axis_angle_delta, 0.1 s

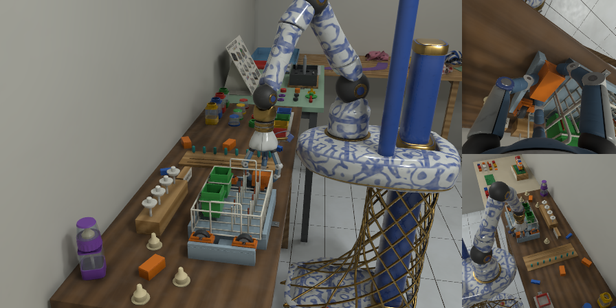R 314 276 65, -1 9 -100, -4 100 9, 43, tips 0 -8 144, 35 20 146, -35 20 146. Base. Camera 109 1486 686, 23 -88 -41, -97 -24 -1

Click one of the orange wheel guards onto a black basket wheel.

position: 0.0 0.0 -1.4; rotation: -0.91 -0.10 0.40 0.1; gripper: 2.8; thumb: 0.0 1.6 -0.9; index: -3.6 -1.6 -1.6; middle: 3.6 -1.6 -1.7
base: 0.0 0.0 0.0
